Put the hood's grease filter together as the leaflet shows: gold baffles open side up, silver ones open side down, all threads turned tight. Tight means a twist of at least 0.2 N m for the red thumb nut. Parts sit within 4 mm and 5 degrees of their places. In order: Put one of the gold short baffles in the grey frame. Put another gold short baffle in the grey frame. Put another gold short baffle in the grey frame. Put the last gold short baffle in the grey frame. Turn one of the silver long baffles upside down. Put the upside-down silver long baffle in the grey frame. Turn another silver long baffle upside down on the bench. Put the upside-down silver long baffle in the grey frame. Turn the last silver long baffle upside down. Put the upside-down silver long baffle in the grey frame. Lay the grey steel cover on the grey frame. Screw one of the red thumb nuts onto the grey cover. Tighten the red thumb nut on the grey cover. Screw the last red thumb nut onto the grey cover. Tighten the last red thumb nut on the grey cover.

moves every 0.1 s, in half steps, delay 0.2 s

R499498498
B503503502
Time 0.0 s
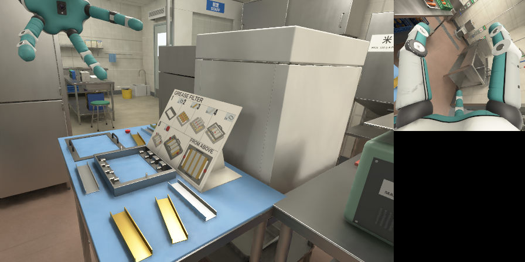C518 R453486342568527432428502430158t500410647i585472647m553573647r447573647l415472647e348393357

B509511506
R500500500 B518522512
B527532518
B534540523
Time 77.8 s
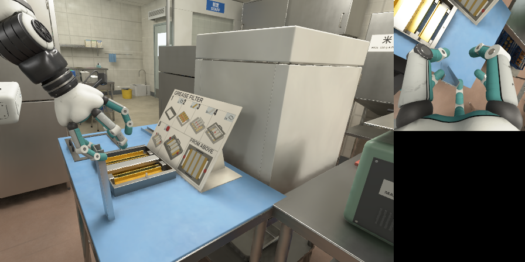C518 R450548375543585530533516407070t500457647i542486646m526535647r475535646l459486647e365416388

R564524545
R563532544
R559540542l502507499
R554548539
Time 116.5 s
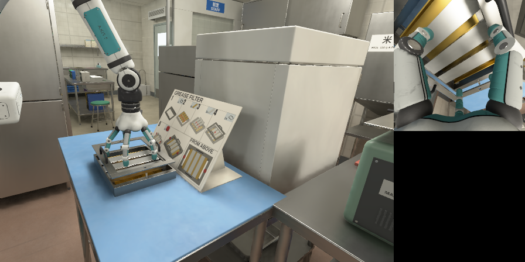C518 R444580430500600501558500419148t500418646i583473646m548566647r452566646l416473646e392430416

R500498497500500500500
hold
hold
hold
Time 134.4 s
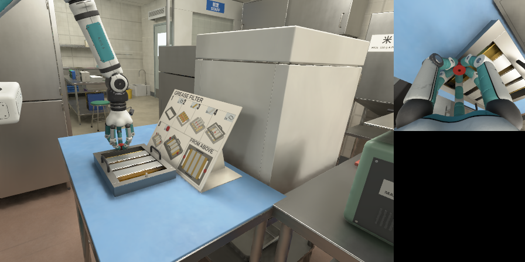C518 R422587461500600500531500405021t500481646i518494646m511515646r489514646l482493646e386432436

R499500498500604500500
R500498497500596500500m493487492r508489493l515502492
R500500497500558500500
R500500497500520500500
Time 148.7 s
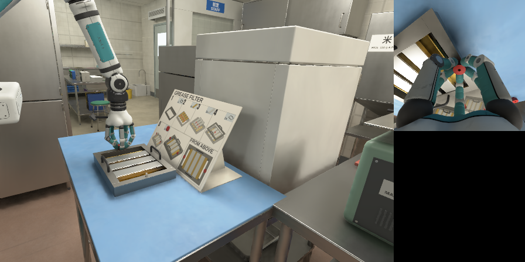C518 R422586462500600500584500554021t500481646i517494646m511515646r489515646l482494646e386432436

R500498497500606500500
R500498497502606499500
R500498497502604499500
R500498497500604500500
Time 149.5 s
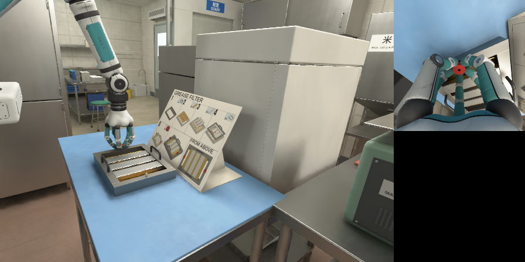C518 R422587462500600500555500416021t500481646i517494646m511515646r489515646l482494646e386432436

R499498498500606500500
R499498498500606500500
R499498498500606500500
R499498498499592498500i488506493m494491495l511503494
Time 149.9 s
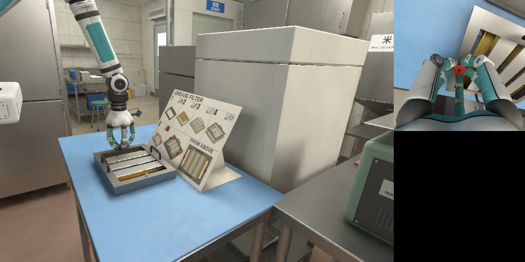C518 R422587461499600500490500400021t500481646i517494646m511515646r489515646l482494646e386432436

R499498498499552498500
R499498498502518499500
hold
hold
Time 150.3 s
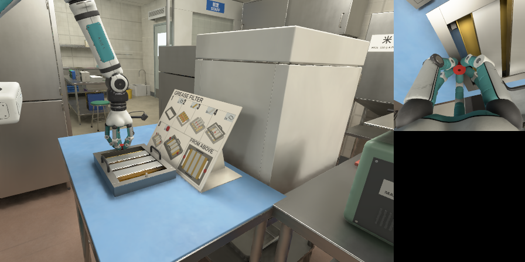C518 R422587462500600500434500425022t500481646i518494646m511515646r489515646l482494646e386432436

R500498497500498500500t500505498i493504496m496494497r504493497l507502497
R500498497500496500500t500501499i498501499m499499499r501498499l502500499
R499498498500496500500t500499500i501500500m501500500r500501500l499500500
R499498498500490500500m501500500
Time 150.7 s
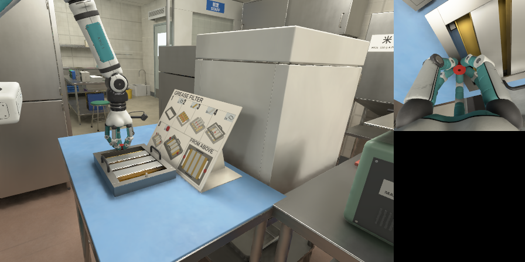C518 R422587461500600500434500425022t500481646i518494646m511515646r489516646l482494646e386432436

R500498497500456500500t500499500i501500500m501500500r500501500
R500498497500418500500m500501500r499501500l499500500
R499498498500400500500t500496499i503498499m502503499r498503499l496499499
R499500498500396500500t500495500i505498500m503504500r496504499l495498500
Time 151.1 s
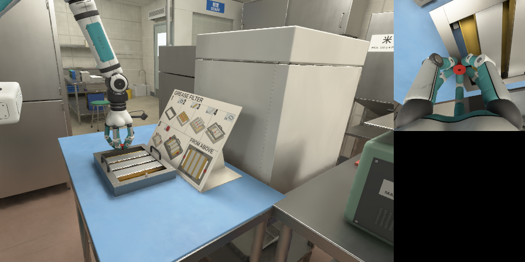C518 R422586462500600500446500416025t500480647i519494647m513517647r488517647l480493646e386432436

R499500496500394500500r497503500
R499498496500394500500l498499501
R500498497500396500500
R499498498500396500500
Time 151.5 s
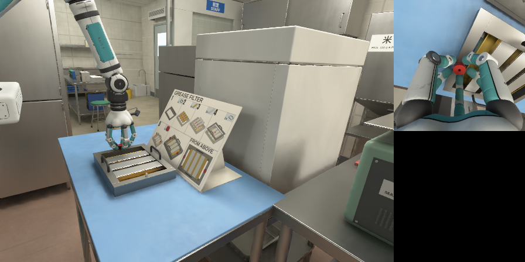C518 R422587461500600500518500402034t500475646i523492646m515520647r485520646l476492646e386432436

R499498498500394500500
R499498498500394500500
R500498497500394500500
R500498497500396500500
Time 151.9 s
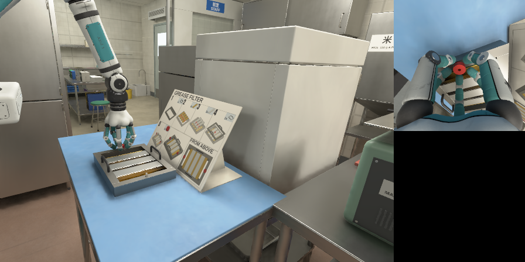C518 R422586462500600500587500451035t500474646i524492647m515520647r485521647l475492647e386432436

R500498497500396500500
R499500498500394500500
R499500498500394500500
R500498497498396501500
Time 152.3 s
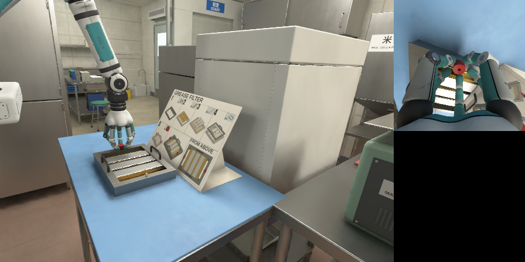C518 R422586461501600500599499517035t500474646i524492647m515520647r485521647l476492647e386432436

R500498497498396501500
R499498498500394500500
R499498498500394500500
R500498497500396500500
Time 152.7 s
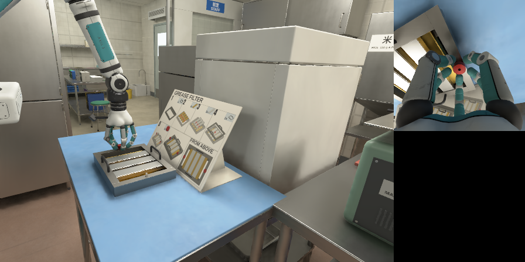C518 R422586461500600500558500582035t500474646i524492647m515520647r485521647l476492647e386432436

R500498497500396500500
R500498497500396500500
R499498498500394500500
R499500498500394500500
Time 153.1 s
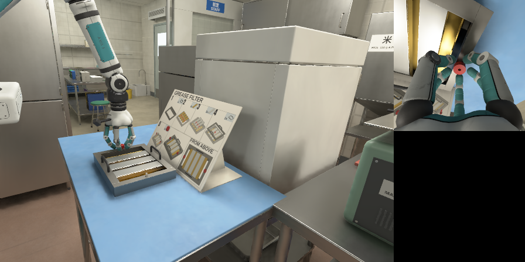C518 R422586461500600500484500599035t500474646i524492647m515520647r485521647l476492647e386432436

R497500497500396500500
R499498496500396500500
R500498497500394500500
R500498497500394500500
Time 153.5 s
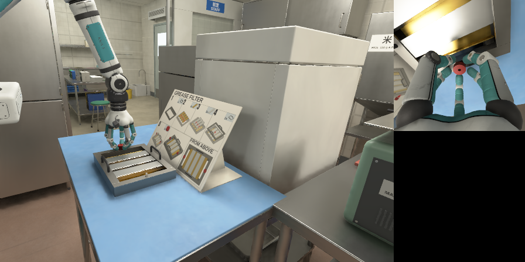C518 R422587461500600500419500559035t500474646i524492647m515520647r485521647l476492647e386432436

R499498498501396502500
R499498498501408502500
R500498497502446499500
hold
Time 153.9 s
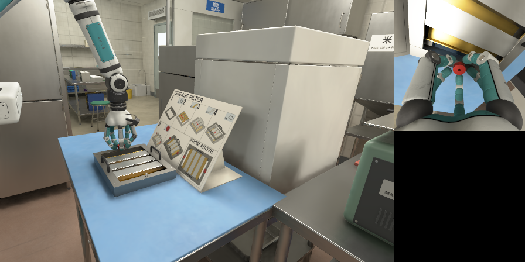C518 R422586461500600500403500476035t500474646i524492647m515520647r485521647l476492647e386432436

R499498498500498500500
hold
hold
R500498497500502500500t500502500i498501500m498498500r501498500l502501500
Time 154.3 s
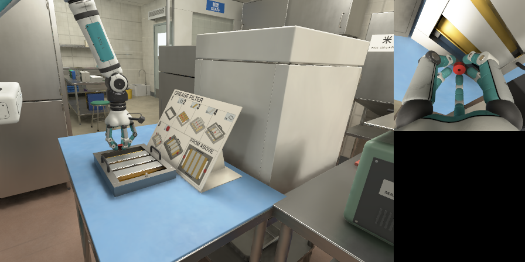C518 R422586461500600500408500462035t500474646i524492647m515520647r485521647l476492647e386432436

R500498497500504500500t500506500i494502500m497496500r503495500l506502500
Rt500509500i495502500m496496500r505493500l505502500
R499500498500510500500t500505500i495502500m496496500r503496500l505502500
R499500498500546500500t500505500i495502500m496496500r504496500l505502500
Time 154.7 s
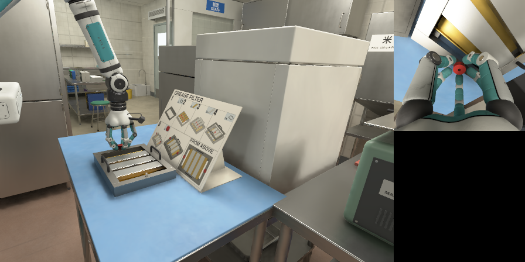C518 R422586461500600500407500463031t500477647i523492647m514519647r486519647l477492647e386432436

R499498496500582500500t500502499i498501499m498498499r502497499l502501499
R499500496502600499500t500505497i494503496m496494496r504493496l506502496
R497500497500606500500t500508495i490504493m493490493r506489493l511503493
R499498498500606500500t500509495i489504493m493489493r507488492l512503493
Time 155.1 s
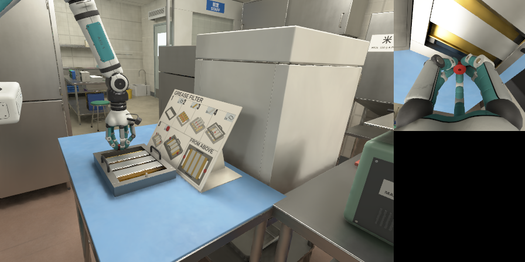C518 R422586462500600500400500494023t500481647i519493648m512517648r489517648l481494648e386432436

R499498498500604500500r507489493l511503494
R500498497500604500500i490505495m493491494
R500498497500606500500
R499498498500606500500
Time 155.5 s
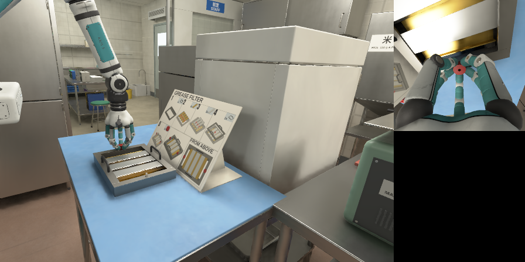C518 R422587462500600500424500566021t500482646i518493646m512515646r489515646l482494646e386432436

R499498498500606500500
R499498498500606500500
R499498498502604499500
R499498498502604499500
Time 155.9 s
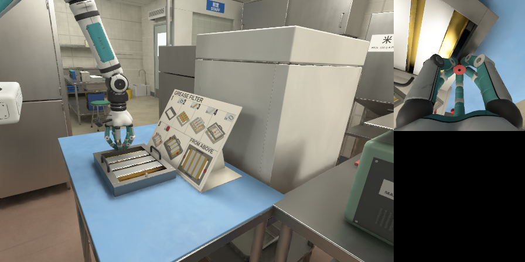C518 R422587461500600500493500600021t500482646i518493646m511515646r489515646l482494646e386432436

R500498497500606500500r505489494
R500498497500606500500
R499498498500606500500
R499498498502604499500
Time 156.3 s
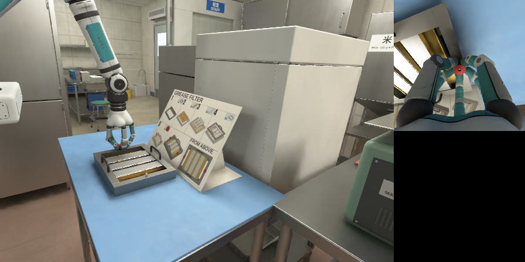C518 R422587461500600500565500576021t500482646i518494646m511515646r489515646l482494646e386432436

R500498497502604499500
R500498497501606502500
R500498497501606502500
R500498497500606500500
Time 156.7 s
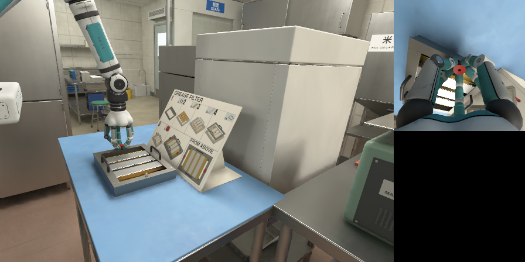C518 R422587461500600500600500509021t500482646i518494646m511516646r489515646l482494646e386432436

R500498497500604500500
R500498497500604500500
R500498497500606500500
R500498497500606500500
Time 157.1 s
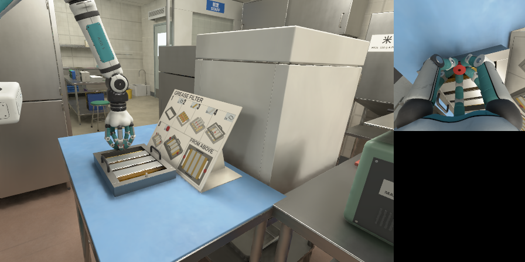C518 R422587461500600500577500436021t500482646i518494646m511515646r489515646l482494646e386432436

R500498497500606500500
R500498497499604498500
R500498497499604498500m495490494r506489493l510503495
R499498498500606500500
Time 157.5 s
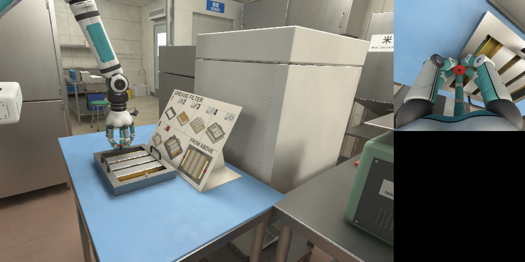C518 R422587462499600500509500400021t500482646i518494646m511515646r489515646l482494646e386432436

R500498497502594499500
R500498497500554500500
hold
R500498497500502500500
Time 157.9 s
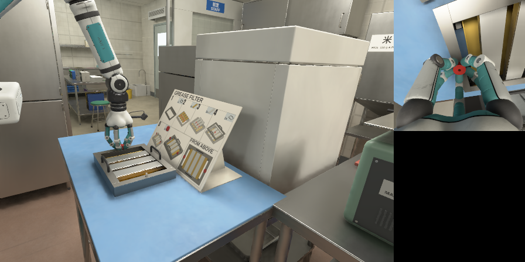C518 R422587461500600500435500424021t500482646i518494646m511515646r489515646l482494646e386432436

hold
hold
R500498497500498500500t500506497i494503497m496494497r504492496l507502497
R500498497500496500500t500501499i498501499m499498499r501498499l502501499
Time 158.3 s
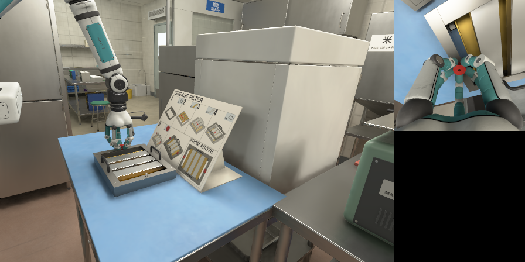C518 R422587462500600500433500426021t500482646i518494646m511515646r489515646l482494646e386432436

Rt500499500i501500500m501500500r500501500l499500500
R499498498500490500500m501500500
R499498498500454500500t500499500i501500500m501500500r500501500l499500500
R499498496500416500500t500499500m501501500r499501500l499500500
